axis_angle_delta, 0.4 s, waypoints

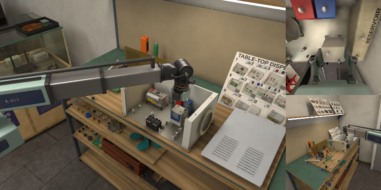R 714 -515 105, 0 0 -100, 0 -100 0, 59. Base. Camera -33 -926 829, 61 52 -60, 63 -77 -2

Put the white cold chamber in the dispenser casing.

position: 0.0 0.1 -0.5; gripper: 4.9
base: 0.0 0.0 0.0
